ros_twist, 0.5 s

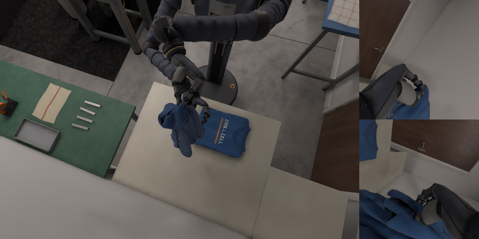R 625 64 1251, 91 25 -35, -26 97 0, 20, tips 15 27 125, 21 63 125, 4 63 125, -12 64 122, -28 67 109. L 690 37 1661, 96 9 -26, 9 -100 1, 0, tips 13 -34 122, 22 -47 124, 9 -50 127, -13 -48 122, -27 -49 109. Base. Camera 862 130 2196, -22 -16 -96, -35 93 -8

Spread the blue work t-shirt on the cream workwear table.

right_twist: {linear: {x: 0.000, y: 0.000, z: 0.000}, angular: {x: 0.00, y: 0.00, z: 0.00}}
right_gripper: {position: 0.000}
right_thumb: {thumb_x: 0.000, thumb_y: 0.017, thumb_z: 0.000}
right_index: {index_x: 0.000, index_y: -0.018, index_z: 0.000}
right_middle: {middle_x: 0.000, middle_y: -0.017, middle_z: 0.000}
right_ring: {ring_x: 0.000, ring_y: -0.016, ring_z: 0.000}
right_little: {little_x: 0.000, little_y: -0.018, little_z: 0.000}
left_twist: {linear: {x: 0.000, y: 0.000, z: 0.000}, angular: {x: 0.00, y: 0.00, z: 0.00}}
left_gripper: {position: 0.000}
left_thumb: {thumb_x: 0.000, thumb_y: 0.000, thumb_z: 0.000}
left_index: {index_x: 0.000, index_y: 0.000, index_z: 0.000}
left_middle: {middle_x: 0.000, middle_y: 0.000, middle_z: 0.000}
left_ring: {ring_x: 0.000, ring_y: 0.000, ring_z: 0.000}
left_little: {little_x: 0.000, little_y: 0.000, little_z: 0.000}
cmd_vel: {linear: {x: 0.000, y: 0.000}, angular: {z: 0.000}}
